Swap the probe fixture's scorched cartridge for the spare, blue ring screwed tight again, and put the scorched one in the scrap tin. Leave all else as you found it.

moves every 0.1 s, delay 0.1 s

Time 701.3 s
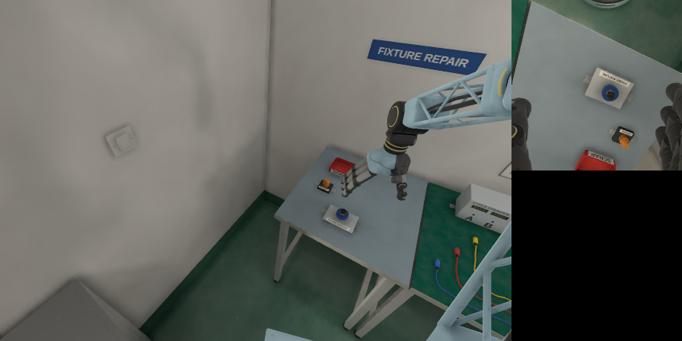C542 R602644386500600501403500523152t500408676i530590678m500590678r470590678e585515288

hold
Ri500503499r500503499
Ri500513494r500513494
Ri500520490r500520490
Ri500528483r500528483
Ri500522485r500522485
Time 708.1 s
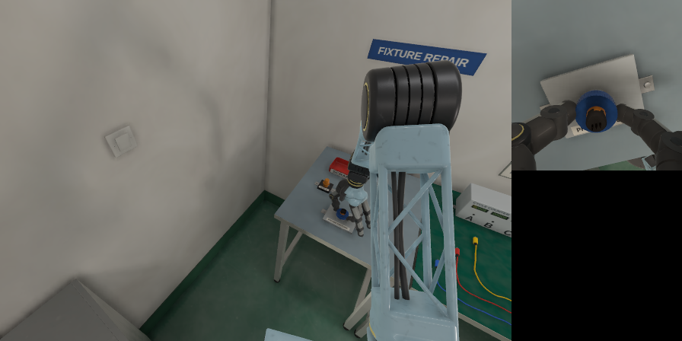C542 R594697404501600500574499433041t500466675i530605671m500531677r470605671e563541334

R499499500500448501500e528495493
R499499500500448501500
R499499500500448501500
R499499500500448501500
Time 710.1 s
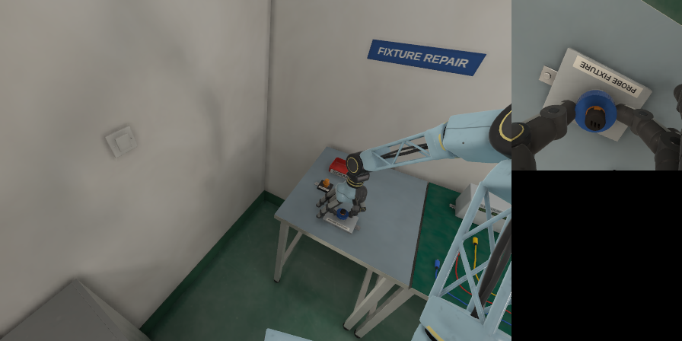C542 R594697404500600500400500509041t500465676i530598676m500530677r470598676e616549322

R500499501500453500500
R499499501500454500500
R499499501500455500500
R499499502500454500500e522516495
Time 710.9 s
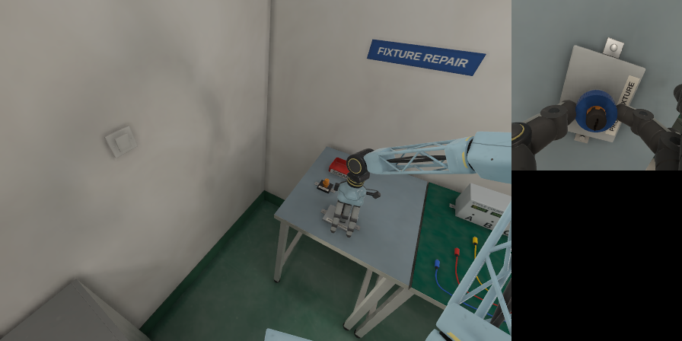C542 R595697404501600499474500403041t500466676i530598676m500531678r470598676e634561318

R498499502500465501500e514514497
R498499502500478500500
hold
hold
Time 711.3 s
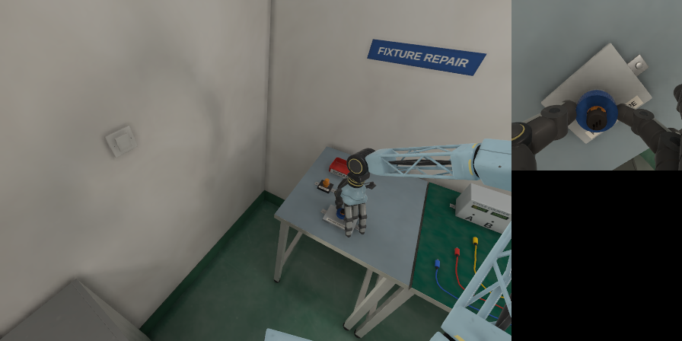C542 R595697404501600500524500403041t500466676i530598676m500531678r470598676e639566317

R500500500500500500500
hold
hold
hold
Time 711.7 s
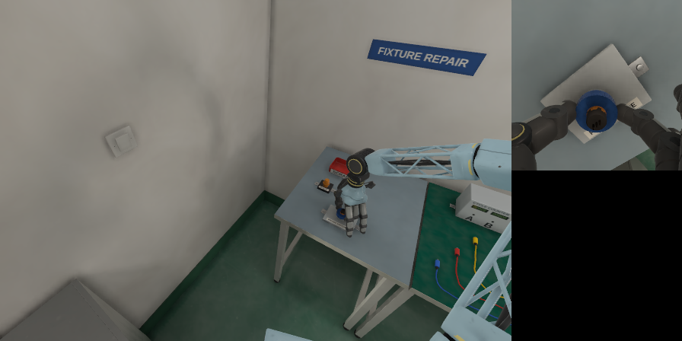C542 R595697404501600500525499403041t500466676i530598676m500531678r470598676e639566317

R500500500500500500500
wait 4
R499500501500501500500t500513496m500478493
R498499501501502501500t500501500m500498500
R498499501501502501500t500499500m500500501
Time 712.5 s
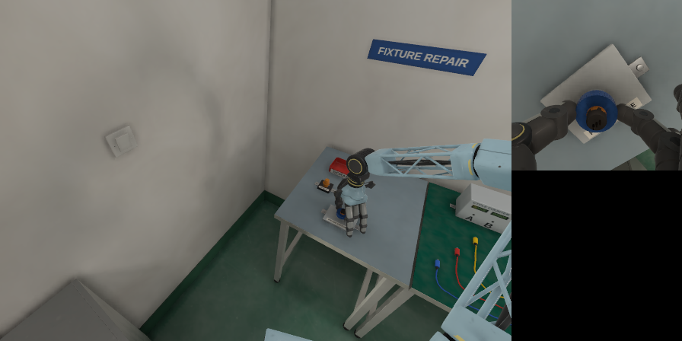C542 R595697404501600499525499403042t500466676i530598676m500531678r470598676e639566317

R498500501500503500500m500499500
R498500500500507500500t500499500m500499500
R499500500500514500500t500498500m500499499
R500500499500525500500t500495500m500501499
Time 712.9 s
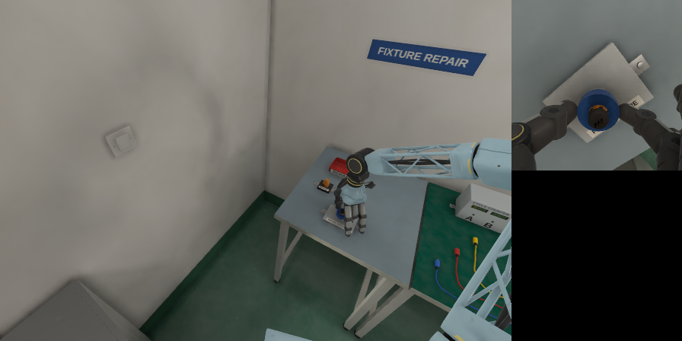C542 R595697404501600500517500402047t500465676i530598676m500535679r470598676e638565317

R499501500500535500500t500493500i500513492m500505499r500513492
R499501500500541500500t500495500i500515491m500505499r500515491e485487504
R500500500500544500500i500515490r500515490
R501500499500546500500i500514490m500501500r500513490
